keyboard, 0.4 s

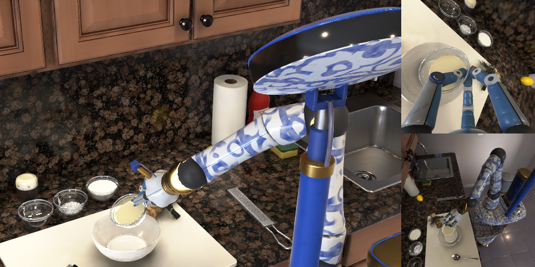R -119 945 1417, -51 65 56, 71 -5 70, 0, tips 0 -11 145, 4 1 146, -5 3 146. Camera 1100, 1 47 88, 100 -3 0

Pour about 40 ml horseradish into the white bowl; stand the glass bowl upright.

> a10 r21 s11 i18 l17 z28
